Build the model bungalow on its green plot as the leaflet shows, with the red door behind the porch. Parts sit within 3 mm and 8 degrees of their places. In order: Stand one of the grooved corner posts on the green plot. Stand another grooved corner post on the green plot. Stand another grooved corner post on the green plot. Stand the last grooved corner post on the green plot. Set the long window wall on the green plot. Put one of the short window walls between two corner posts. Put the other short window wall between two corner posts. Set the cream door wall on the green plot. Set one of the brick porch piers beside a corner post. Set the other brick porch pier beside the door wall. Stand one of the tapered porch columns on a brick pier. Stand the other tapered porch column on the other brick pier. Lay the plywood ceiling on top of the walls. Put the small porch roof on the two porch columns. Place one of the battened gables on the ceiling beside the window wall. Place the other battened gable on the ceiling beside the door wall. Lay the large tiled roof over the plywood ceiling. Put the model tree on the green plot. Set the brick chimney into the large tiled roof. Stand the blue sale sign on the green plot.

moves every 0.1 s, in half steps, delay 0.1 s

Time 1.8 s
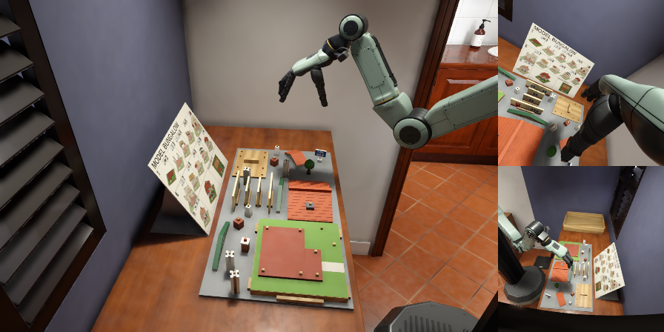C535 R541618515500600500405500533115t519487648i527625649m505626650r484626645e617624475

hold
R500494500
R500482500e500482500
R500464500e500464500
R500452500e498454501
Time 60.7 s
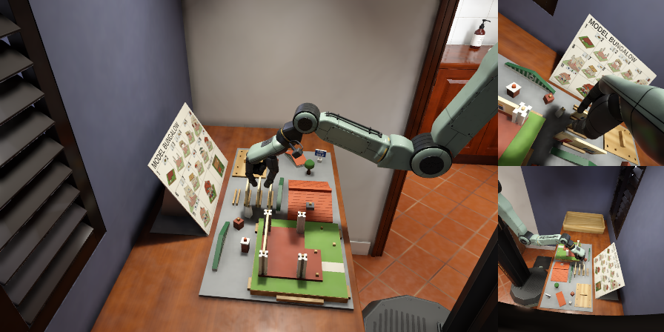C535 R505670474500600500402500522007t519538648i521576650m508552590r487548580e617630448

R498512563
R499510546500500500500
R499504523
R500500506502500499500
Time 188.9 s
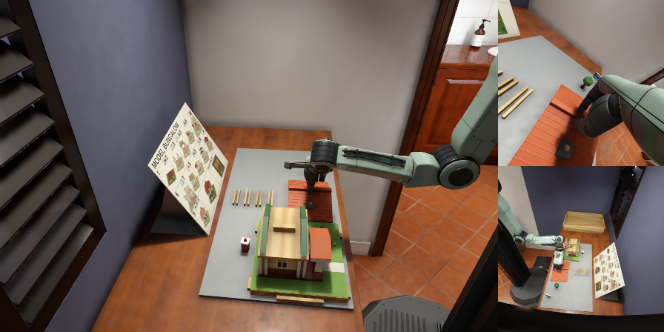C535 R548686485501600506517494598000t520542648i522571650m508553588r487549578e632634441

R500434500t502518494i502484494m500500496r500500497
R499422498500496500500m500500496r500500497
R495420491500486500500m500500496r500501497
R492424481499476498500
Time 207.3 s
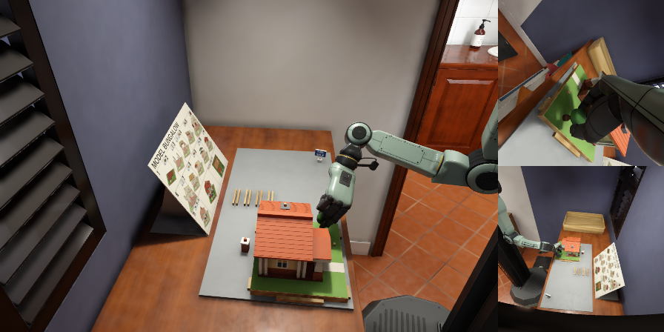C535 R552682444456590503489498401021t520528649i520582650m508554576r487551567e654636438

Rt500492500i499509500m500499506r500498506
Rt500494500m500498509r500497508
R500498500t500497500m500498509r500497508
Ri500501500m499500507r500499506
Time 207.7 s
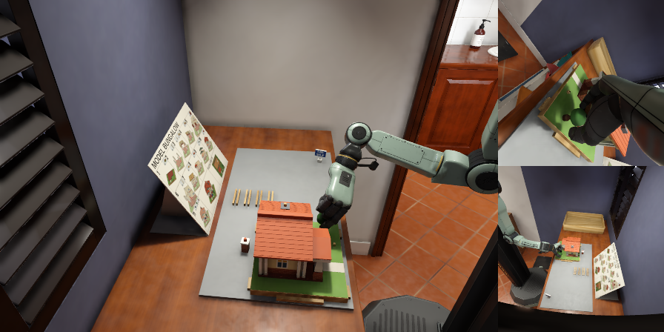C535 R552682444456590503489498401031t520521649i519591650m508552583r487549574e654636438

R500496500r500500505
R500480500m500501503
R500460500t500503500i500496500m500500502
R498440499499500498500t500505500i500493500
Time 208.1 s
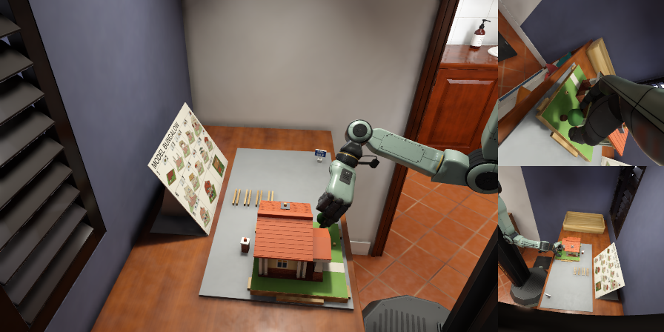C535 R552679444456590503489498401032t520521649i519591650m508553589r487548579e653636438

R489426497t500505500
R470418492500502494500t500505500
R453418489498504488500t500502500i501496499
R435426484495506485500t500507499i501492498m500500498r500500498
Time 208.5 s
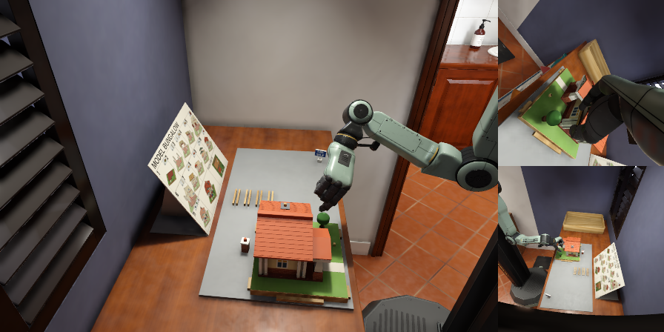C535 R548662443459591503488498401023t520527649i520585650m508552590r487548580e648636440

R421438480495506485500t500501500i500500499m500501500r500500501
R410454477495506483500i499502500r500500501
R403466477494508481500i499504501m500500501r500500501
R401472476494508481500
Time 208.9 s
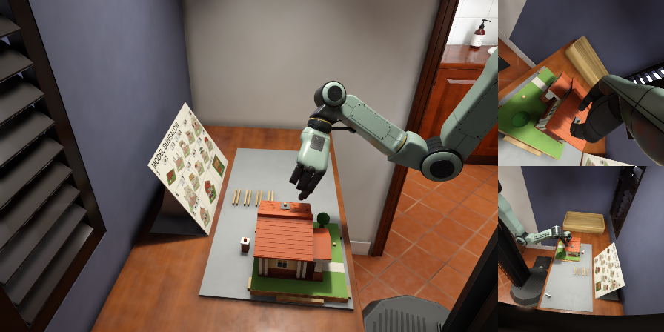C535 R530650439472596502482497402020t520529649i520583649m508553589r487548580e625632447

R401474476494508481500
R403482477494508481500
R408494478495508483500
R421516480494508487500
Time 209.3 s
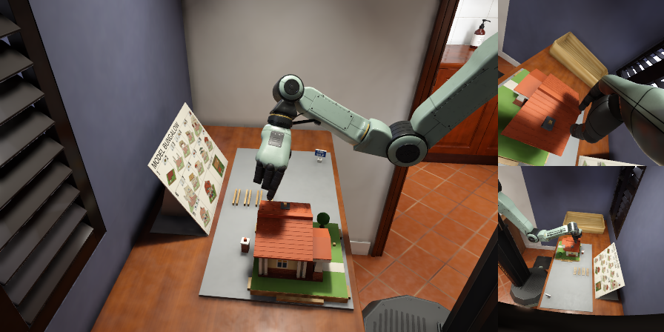C535 R509646433488599499476497403021t520528649i520584650m508552589r487548580e600622449

R435540486495506489500
R449562490496504493500
R464582492497504497500
R477594494499504498500
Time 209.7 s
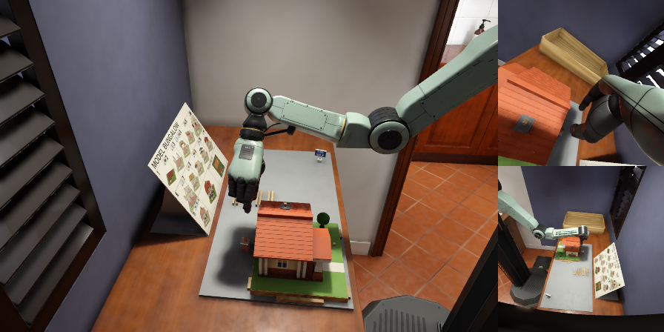C535 R496656430498600496472496404021t520528649i520584650m508552589r487548580e586611449

R485592498500502500500
R490580501
R496564501
R501542502501500502500
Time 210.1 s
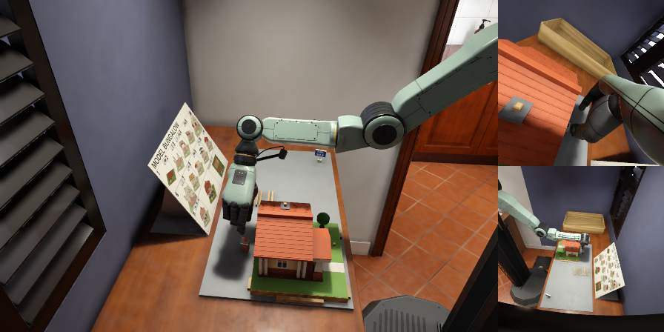C535 R493674429500600496470496405021t520528649i520584650m508552589r487548580e582608449

R502520501
hold
hold
hold
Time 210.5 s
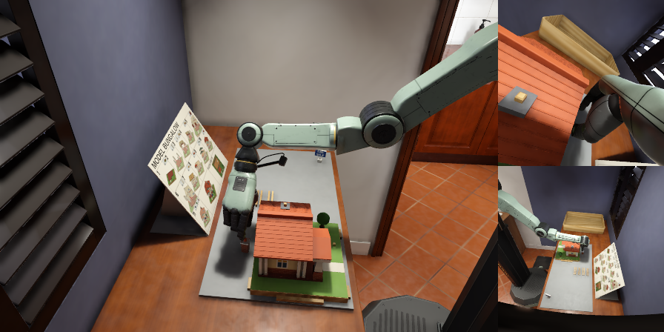C535 R493678429499600496470496405021t520528649i520584650m508552589r487548580e581607450

hold
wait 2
R484500501
R468500504
R462498505
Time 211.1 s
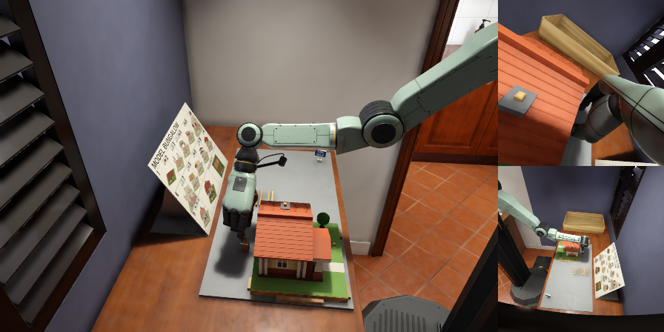C535 R492678429499600496470496405021t520528649i520584650m508552589r487548580e579606450

R466498504
R478496503
hold
hold
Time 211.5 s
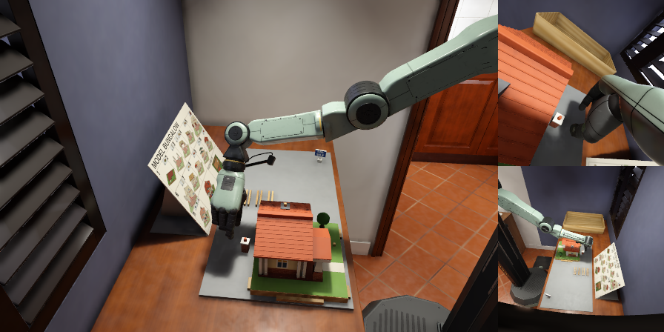C535 R484678430499600496470496405021t520528649i520584650m508552589r487548580e569593451

hold
hold
R500502500
hold
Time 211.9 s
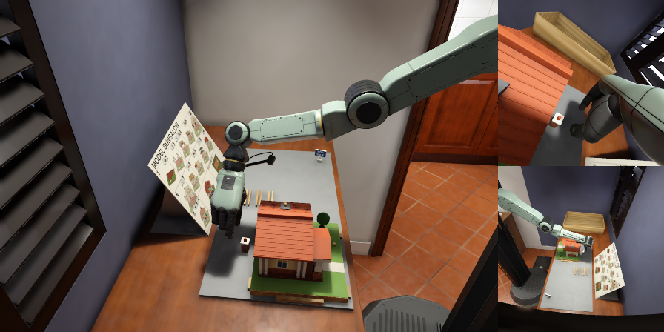C535 R485678430499600496470496405021t520528649i520584650m508552589r487548580e570594451

hold
R515500500498502501500
R529502498
R535512498
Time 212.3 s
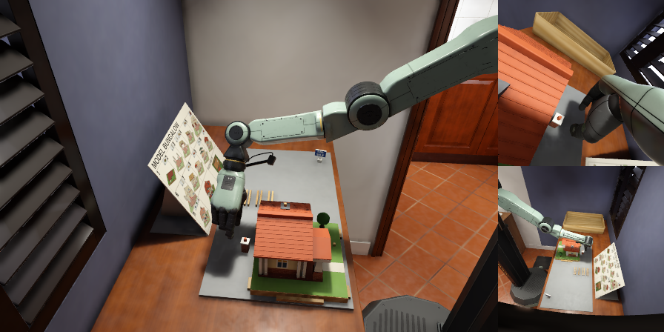C535 R486678430499600495470495405021t520528649i520584650m508552589r487548580e572597451

R533522498500502500500
R525538499
R510550499
R502550499
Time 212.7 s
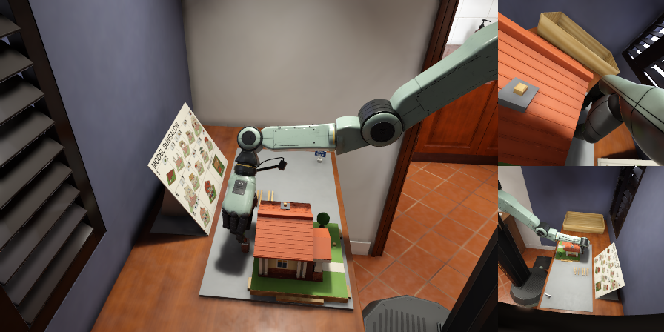C535 R492683429498600495469495405021t520528649i520584650m508552589r487548580e580606450

R500544500t500501500
R500530500t500505500i501496500
R500514500t500506500i501495500
Ri500495500
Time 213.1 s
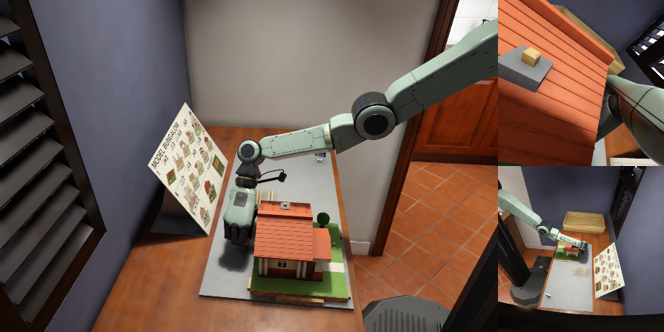C535 R493692429499600495469495405020t520529649i520584650m508552589r487548580e575601451

Rt500505500i500495500
Rt499504500i500495500
Rt500504500i501495500
Rt500504500i501495500
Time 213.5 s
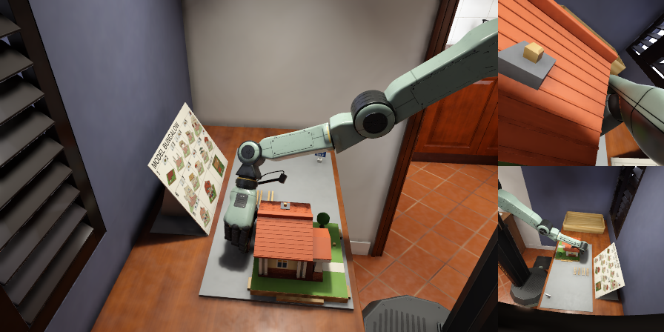C535 R493693429499600495469495405010t520536649i521577650m508552589r487548580e575600451

R500500500t500504500i501495500
Rt500501499i500498499
Rt501507498i501493498m500500499r500500498
Rt501513496i501488496m500500496r500500496
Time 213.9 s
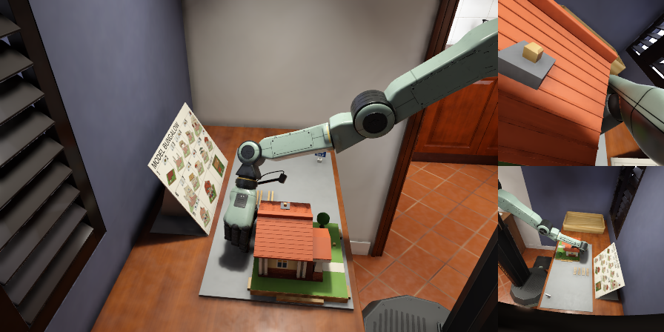C535 R493693429498600495469495405006t520538649i521574651m508552589r487548580e575600451

Rt501516495i502486495
R500500500m500500496r500500496
R500488500i502486496m500500496r500500497
R500468500m500500496r500500497
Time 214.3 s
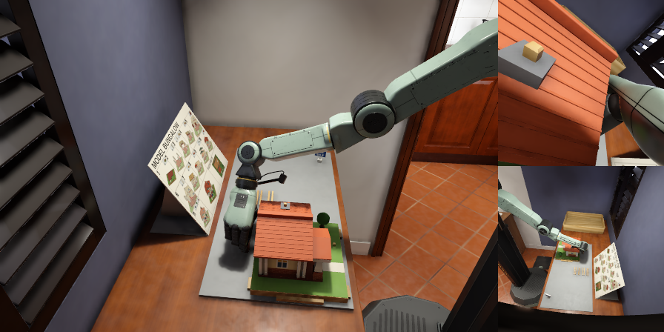C535 R493693429499600495469495405004t519539648i521573650m508552585r487549576e575600451

R500450500m500500496r500501497
R502436499500502500500
R504432501499504498500t502514496i503485495m500500496r500501497
R507432502499510498500
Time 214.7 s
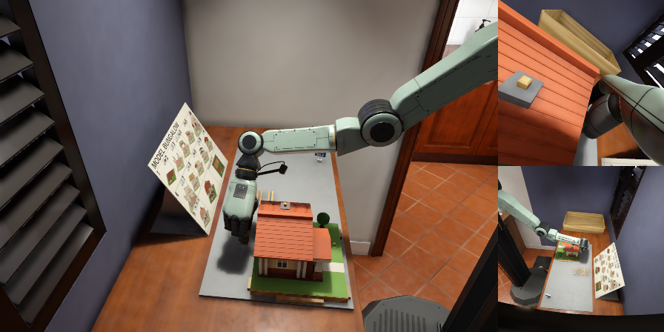C535 R493683429498600495468495405004t519540648i521573650m508553581r487549572e581607450

R509430503499514498500m500500497r500501497
R513426502500516500500m500501498
R516418504500520500500
R516414504498522499500m500501499r500501499
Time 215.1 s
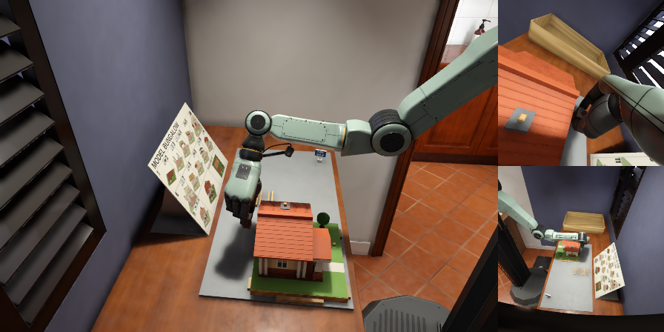C535 R495667430498600496459495409004t519540648i522573650m508553577r487550569e588614449

R518414505498526499500
R521422506499530498500
R523444506499532498500
R523468506499532498500
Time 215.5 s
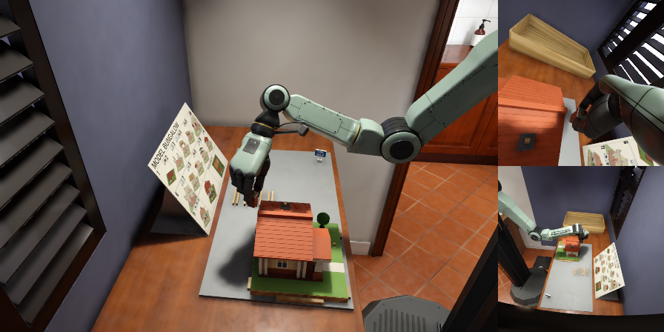C535 R499648431497600496442494419005t519540648i522573650m508554576r487551568e595619448

R525486505499534498500
R525498505500536500500
R527502506500536500500
R527502506500536500500
